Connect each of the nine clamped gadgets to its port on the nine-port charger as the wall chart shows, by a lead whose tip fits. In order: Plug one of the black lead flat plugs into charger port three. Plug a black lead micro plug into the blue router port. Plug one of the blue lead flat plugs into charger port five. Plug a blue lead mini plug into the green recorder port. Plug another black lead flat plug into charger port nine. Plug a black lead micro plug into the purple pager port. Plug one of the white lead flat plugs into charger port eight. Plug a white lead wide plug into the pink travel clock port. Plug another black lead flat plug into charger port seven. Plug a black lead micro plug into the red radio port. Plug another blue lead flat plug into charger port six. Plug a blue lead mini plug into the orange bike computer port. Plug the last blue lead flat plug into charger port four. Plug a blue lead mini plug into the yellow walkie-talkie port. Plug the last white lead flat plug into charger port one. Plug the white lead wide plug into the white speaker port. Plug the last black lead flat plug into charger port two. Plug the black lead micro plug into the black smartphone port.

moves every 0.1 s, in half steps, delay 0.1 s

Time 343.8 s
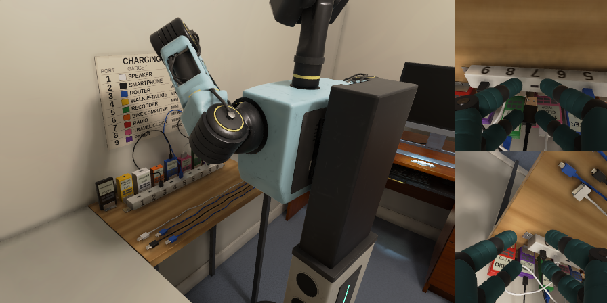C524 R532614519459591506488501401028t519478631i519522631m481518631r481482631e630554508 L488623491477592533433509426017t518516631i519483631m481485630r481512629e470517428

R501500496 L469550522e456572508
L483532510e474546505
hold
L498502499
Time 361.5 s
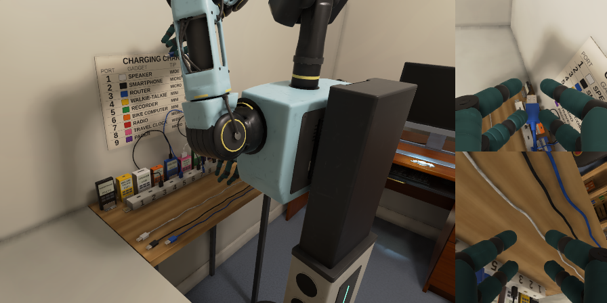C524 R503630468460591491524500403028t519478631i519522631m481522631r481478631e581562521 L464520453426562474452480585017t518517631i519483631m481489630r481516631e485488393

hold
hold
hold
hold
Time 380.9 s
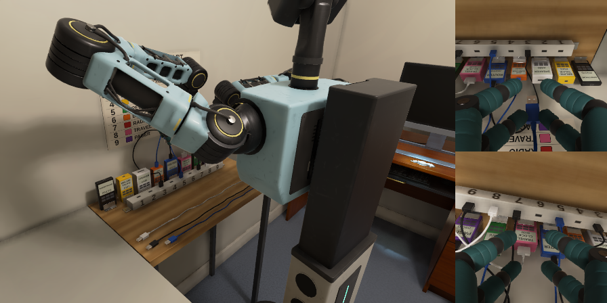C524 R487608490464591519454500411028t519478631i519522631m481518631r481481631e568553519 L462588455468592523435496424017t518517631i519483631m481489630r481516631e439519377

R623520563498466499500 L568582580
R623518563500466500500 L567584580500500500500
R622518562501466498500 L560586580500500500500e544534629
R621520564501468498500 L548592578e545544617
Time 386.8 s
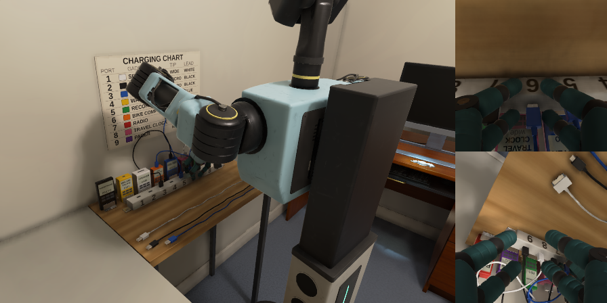C524 R525614510459591504489500401028t519478631i519522631m481518631r481481631e624555512 L474637488467591523435495424017t518517631i519483631m481480631r481520631e453542427

Le491484487
L499494498
hold
hold
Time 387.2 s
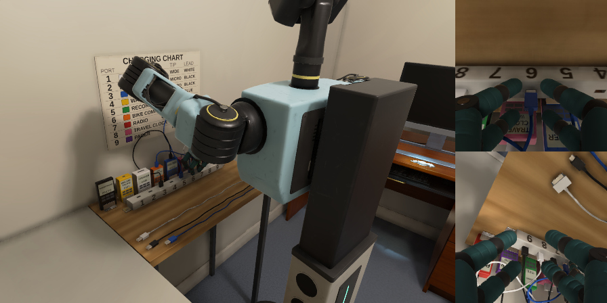C524 R525614510459591504489500401028t519478631i519522631m481518631r481481631e624555512 L474632488470591527434500425017t518517631i519483631m481480631r481520631e451539424

L499500498502500501500t500495500i500505500m500505500r500495501
Lr500491500
Lt500495500i500505500m500505500r500496500
Lt500497500i500504500m500505500r500495500
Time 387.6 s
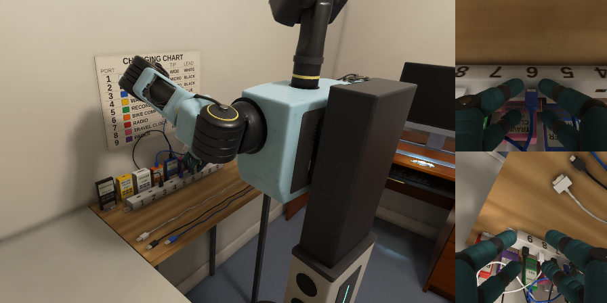C524 R525614510459591504489500401028t519478631i519522631m481518631r481481631e624555512 L474632488469591527434500425011t518513631i519486631m481483631r481517631e451539424

Li500502500m500505500r500496500
Lt500497499i500504499m500503499r500496499
Lt500494498i500509497m500508497r500491497
Lt501500500i500500499m500502500r500499500
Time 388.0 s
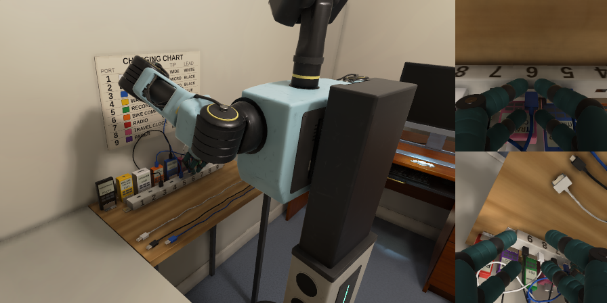C524 R525614510459591504489500401028t519478631i519522631m481518631r481481631e624555512 L474632488469591527434500425004t518510631i519490631m481488631r481511631e451539424

Lt500502501i500498501
L501504498t500503501
L499512498i500498501r500501501
L499520498
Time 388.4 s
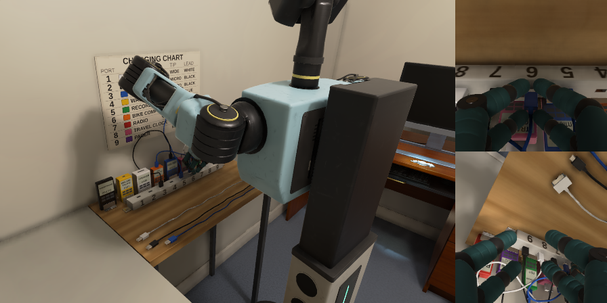C524 R525614510459591504489500401028t519478631i519522631m481518631r481481631e624555512 L474632488469591527434500425003t519510631i519491631m481490631r481510631e451539424

L499524496
L501524496
hold
L501504498m500499501
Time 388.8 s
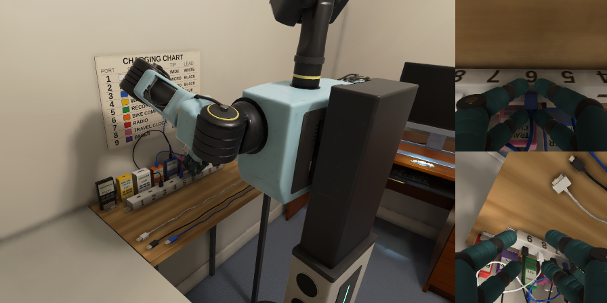C524 R526614510459591504489500401028t519478631i519522631m481518631r481481631e623555512 L474635488469591528434500425004t519510631i519490631m481490631r481510631e451540425

L501498498
L501496498r500501501
hold
hold
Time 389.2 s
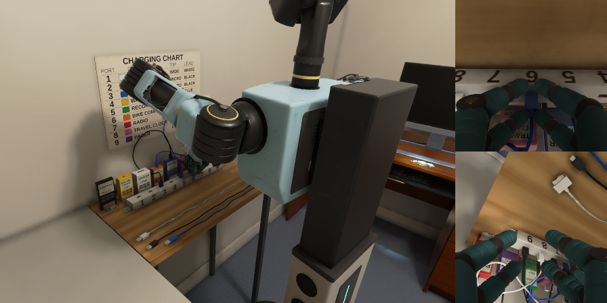C524 R525615510459591504489500401028t519478631i519522631m481518631r481481631e623555512 L474634488469591528434500425004t519510631i519490631m481490631r481511631e451540425

hold
Lt500512500i500492499m500492499r500508499
Lm500491500r500507499
Li500491500m500491500
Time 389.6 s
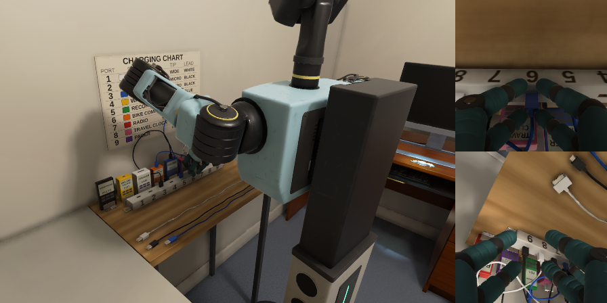C524 R525614510459591504489500401028t519478631i519522631m481518631r481481631e624555512 L474634488469591527434500425012t519516631i519487631m481486631r481514631e451540425

Li500492500m500493500r500509499
Lr500506501
hold
hold
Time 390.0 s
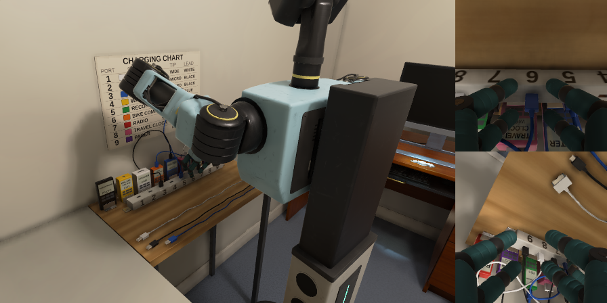C524 R525614510459591504489500401028t519478631i519522631m481518631r481481631e624555512 L474634488469591527434500425028t519522631i519478631m481478631r481522631e451540425

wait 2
R510498501499504498500 L504466493t500494500i500504501m500505500r500494500
R522498502497508495500 L507436490498502499500e497458482
R530496504498512493500 L510420486491510502500i500505500m500505500
R532496503498512493500 L509428484482518503500t500497499i500504499m500504499r500495499
